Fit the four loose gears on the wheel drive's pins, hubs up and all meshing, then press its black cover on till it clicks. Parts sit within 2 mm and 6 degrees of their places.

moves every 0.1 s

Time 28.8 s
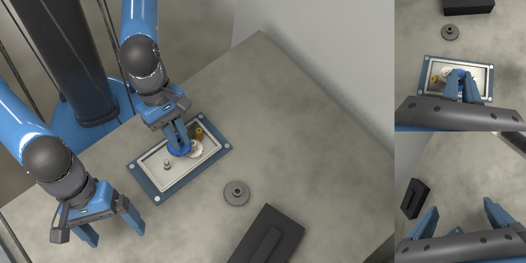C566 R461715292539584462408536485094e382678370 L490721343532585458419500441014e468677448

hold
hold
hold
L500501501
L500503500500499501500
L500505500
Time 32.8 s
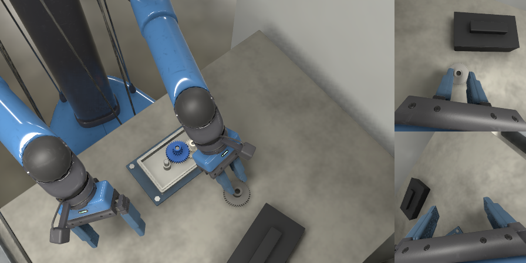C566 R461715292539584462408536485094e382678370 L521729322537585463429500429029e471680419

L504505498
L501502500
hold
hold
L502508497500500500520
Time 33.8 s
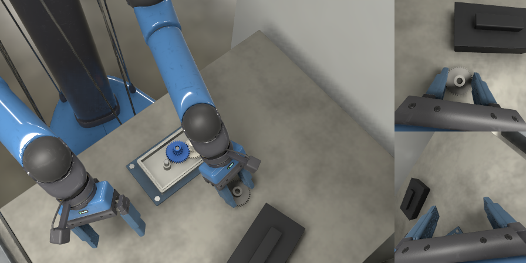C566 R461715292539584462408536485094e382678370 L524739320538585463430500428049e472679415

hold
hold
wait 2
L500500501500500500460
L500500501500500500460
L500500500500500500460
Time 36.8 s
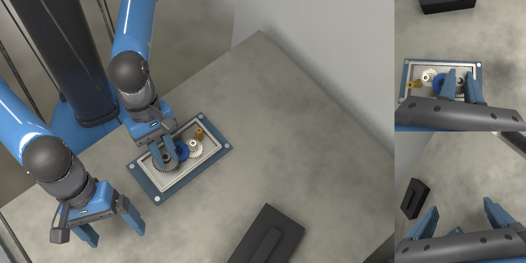C566 R461715292539584462408536485094e382678370 L483725335527585455414500448021e469678441

hold
hold
L500501500
L500504500
L500505500
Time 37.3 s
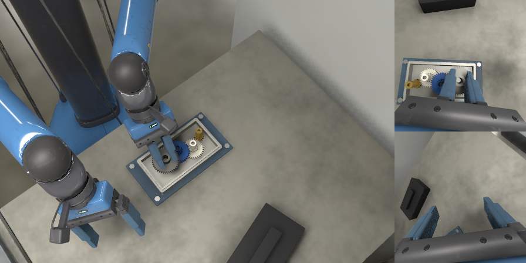C566 R461715292539584462408536485094e382678370 L483726335527585455414500448021e469678441

L500504500
L500504501
L500504501
L500504500
L500504500
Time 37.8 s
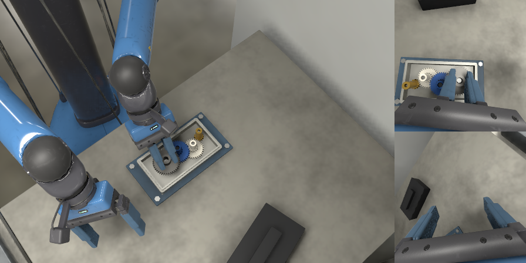C566 R461715292539584462408536485094e382678370 L483728335527585455414500448021e469678441

L500504500
L500504500
L499504500
L499503500
hold
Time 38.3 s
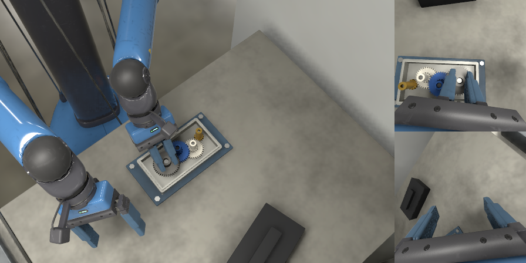C566 R461715292539584462408536485094e382678370 L483731335528585455414500448021e469678441

L500500500
hold
hold
L500500500500500501515
hold
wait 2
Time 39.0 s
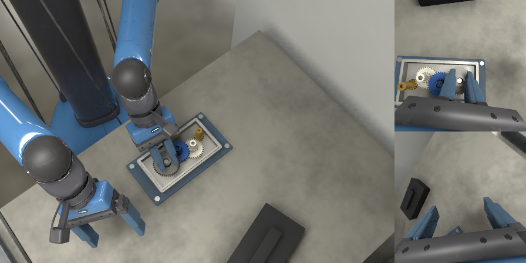C566 R461715292539584462408536485094e382678370 L483731335527585455414499448021e469678441

hold
hold
hold
hold
L502490499500499501500
L506480495498495505500
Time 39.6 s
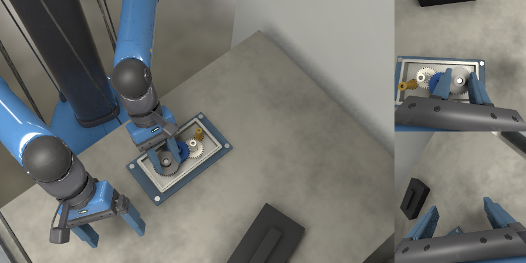C566 R461715292539584462408536485094e382678370 L483730334526585455415499448036e469679441

L516479486496486514500
L526483477494477522500
L532488471493472526500
L533494470494471527500
L533496471496471527500
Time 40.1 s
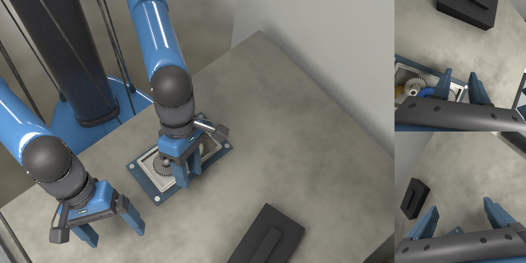C566 R461715292539584462408536485094e382678370 L497722322510588454451464421036e469680425

L533497472497471527500
L532498472499471527500
L532499472500471527500
L533499472502472527500
L533500472503472527500
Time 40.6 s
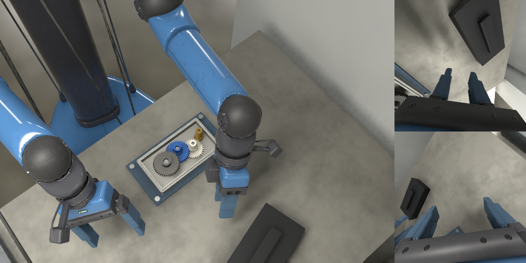C566 R461715292539584462408536485094e382678370 L513721308491588453515455412036e481676402

L532500471505471527500
L532501472506472527500
L530501474507475525500
L526503478507478522500
L519505484505484516500
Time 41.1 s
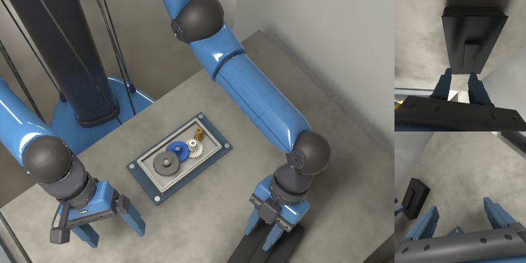C566 R461715292539584462408536485094e382678370 L530722292471584453572487432036e501662381

L511506491503490510500
L505504497502495504500
hold
hold
hold
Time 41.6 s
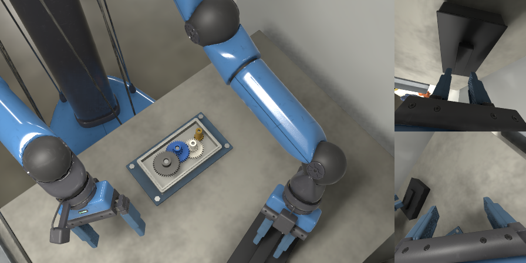C566 R461715292539584462408536485094e382678370 L535724288467582453582500442036e506657377

L497509496500500500520
L495517493
L496519495
L499516498
L499509500
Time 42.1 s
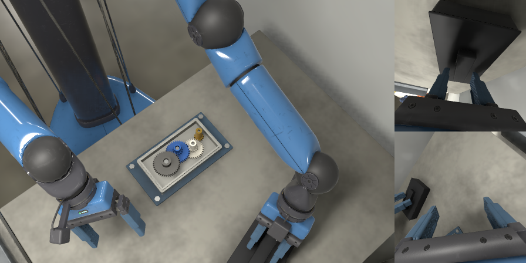C566 R461715292539584462408536485094e382678370 L533732286467582453582500442051e508653373

hold
hold
hold
L500500500
hold
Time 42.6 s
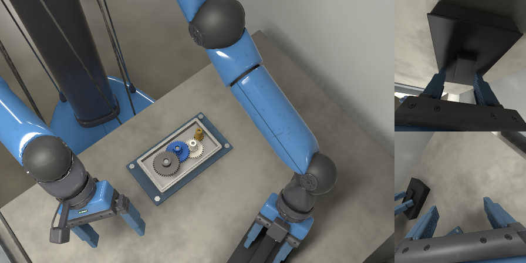C566 R461715292539584462408536485094e382678370 L533732286467582453582500442056e508652372

hold
hold
L500499500500500500460
L500499500500500500460
L500500500500500500460
hold
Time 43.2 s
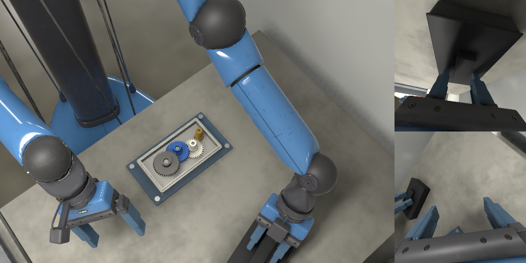C566 R461715292539584462408536485094e382678370 L533732286467582453582500442036e508652372

L500500500500500500460
L500499500500500500471
hold
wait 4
L499488500
L498477502
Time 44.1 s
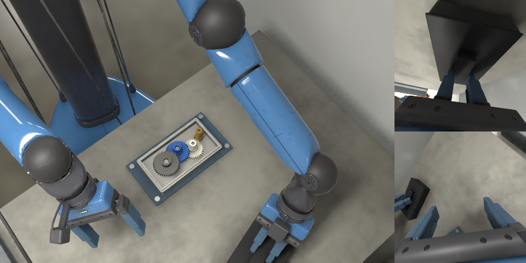C566 R461715292539584462408536485094e382678370 L533730286467582453582500443027e507654373

L492473510500502500500
L486471517500503500500
L479473525499503500500
L472479532499505501500
L468486537500506501500
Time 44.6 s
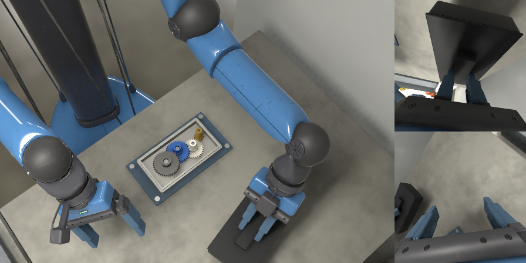C566 R461715292539584462408536485094e382678370 L524716297465582454579499438027e497667387

L467491539500506501500
L466495540500506501500
L466497540500506500500
L465498539500507500500
L465500540501507501500
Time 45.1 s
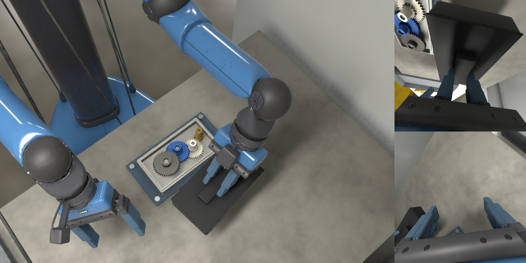C566 R461715292539584462408536485094e382678370 L508713316461582458573499431027e482677406

L466503540501506501500
L466506539500506501500
L468510537500506501500
L473516532500505500500
L482519522500504500500
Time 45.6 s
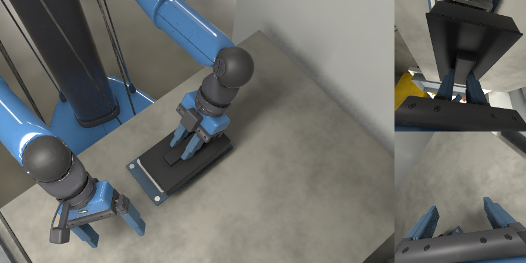C566 R461715292539584462408536485094e382678370 L489718339456582463564500423027e468680425

L491518511
L497513504
L500506500
hold
hold
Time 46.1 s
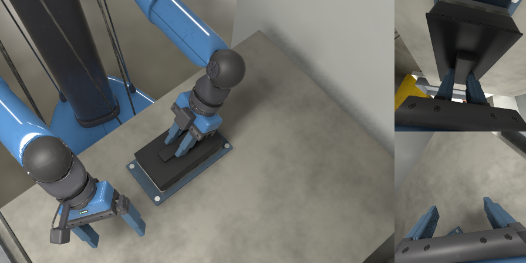C566 R461715292539584462408536485094e382678370 L487724342455582464563500422027e466680428

hold
hold
hold
L500502500
L500504501
